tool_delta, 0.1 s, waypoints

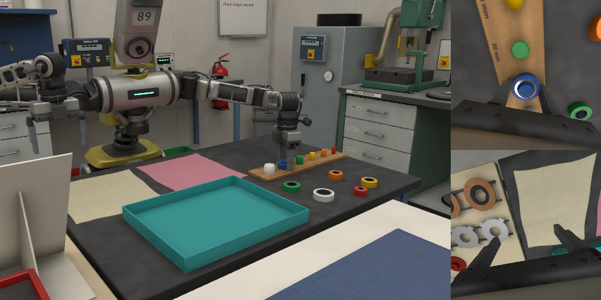R -441 307 1029, 0 100 0, 80 0 61, 110. L 199 445 1266, 0 100 0, 30 0 -96, 52. Base. Camera 473, 0 30 95, 100 0 0

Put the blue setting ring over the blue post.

R499499500 L500500501500500500514 B500500500
